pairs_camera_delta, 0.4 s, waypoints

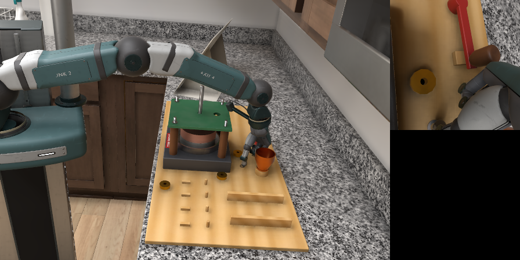R 169 105 1125, -35 93 10, 66 17 73, 0, tips 22 28 122, 20 42 64, 5 40 64. Base. Camera 1556, 8 -87 -49

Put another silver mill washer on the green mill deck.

position x=+26 y=-2 z=+6 rotation rx=+1.2 ry=+4.4 rz=-2.7 thumb thumb_x=+0 thumb_y=+1 thumb_z=+0 index index_x=+1 index_y=+0 index_z=+0 middle middle_x=+0 middle_y=+1 middle_z=+0 | base forward=+0 left=+0 turn_left=+0.0
